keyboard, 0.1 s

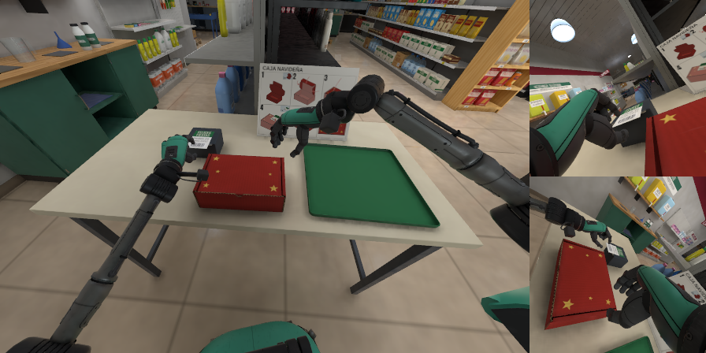R 64 291 396, -15 98 11, -81 -18 56, 40, tips 15 20 124, 21 75 125, 4 74 125, -12 75 122, -28 77 109. L -237 377 496, 4 64 77, 14 76 -63, 17, tips 15 -25 125, 15 -69 126, 6 -43 75, -10 -40 66, -21 -39 59. Base. Camera 1266, 2 71 70, 100 -3 0

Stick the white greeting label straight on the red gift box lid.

L> f2 w7 x6 thumb 0 -3 -1 index 0 3 -1
